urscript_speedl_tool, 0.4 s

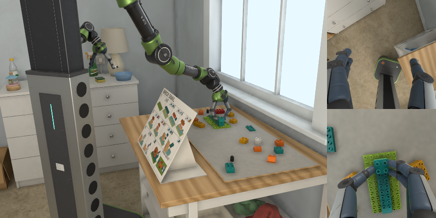R 289 577 1627, -2 95 -31, -98 -7 -17, 25, tips 0 -21 144, 12 21 146, -12 22 146. L -395 328 1961, 0 98 21, 96 6 -27, 126, tips 0 75 145, 12 -74 147, -12 -74 147. Base. Camera 634, -1 30 95, 100 4 0

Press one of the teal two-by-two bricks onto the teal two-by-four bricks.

speedl(in_tool([-0.006, 0.006, 0.024, 0.00, 0.00, 0.00]), a=5) # right
rq_move(233) # right
set_thumb([0.000, 0.000, 0.000]) # right
set_index([0.000, 0.000, 0.000]) # right
set_middle([0.000, 0.000, 0.000]) # right
speedl(in_tool([-0.001, -0.001, 0.000, 0.00, 0.00, 0.00]), a=5) # left
rq_move(0) # left
set_thumb([0.000, 0.000, 0.000]) # left
set_index([0.000, 0.000, 0.000]) # left
set_middle([0.000, 0.000, 0.000]) # left
set_base([0.000, 0.000, 0.000])
